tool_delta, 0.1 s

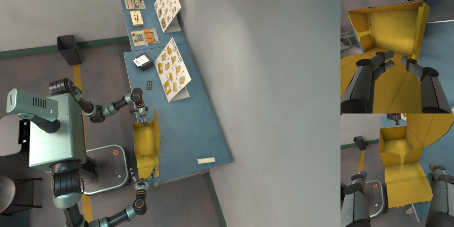R -72 1276 176, -1 44 90, 100 -1 1, 126, tips 0 -75 145, 12 74 146, -12 74 146. L -71 1246 493, 23 86 -47, -5 49 87, 13, tips 0 16 146, 12 -15 146, -12 -15 147. Base. Camera 2167, 7 91 42, 100 -8 0

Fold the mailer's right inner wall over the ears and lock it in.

R489498498499500491482t500512500i500487500m500486500 L501497501501501489502t500500500i500499500m500500500 B500500500
